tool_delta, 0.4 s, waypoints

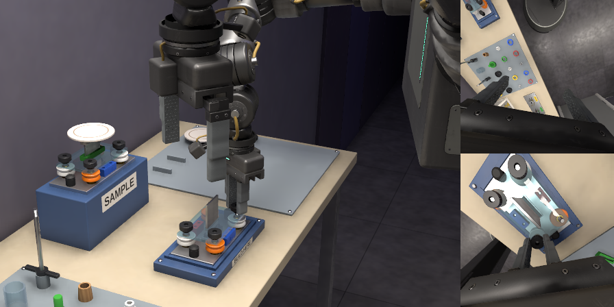R 21 654 1223, 0 100 0, -59 0 81, 24. L -40 328 748, 0 100 0, 49 0 -87, 110. Camera 728, 1 41 91, 100 -1 0

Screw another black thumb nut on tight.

R499501500500500616491 L500500500
